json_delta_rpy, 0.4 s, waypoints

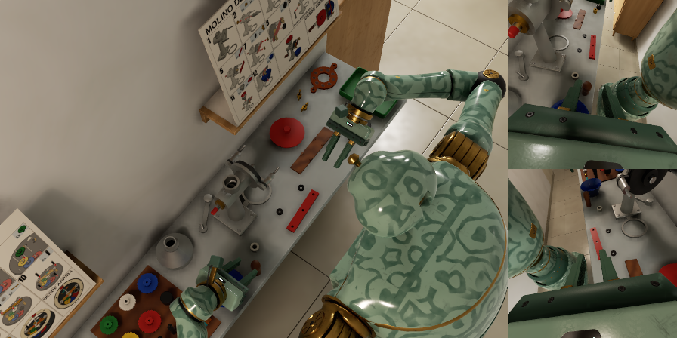R 364 -186 935, 1 79 -61, 100 -1 0, 26. L 366 184 934, -1 -79 -61, -100 1 0, 39. Base. Camera -11 485 2315, 34 -34 -88, -79 -61 -7

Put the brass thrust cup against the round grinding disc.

{"right": {"position": {"x": 0.0, "y": -1.2, "z": -0.2}, "rotation": {"roll": 0.1, "pitch": 0.0, "yaw": 0.0}}, "left": {"position": {"x": 0.0, "y": -1.5, "z": 0.3}, "rotation": {"roll": 0.1, "pitch": 0.0, "yaw": 0.0}}, "base": {"forward": -1.0, "left": -76.6, "turn_left": 0.1}}
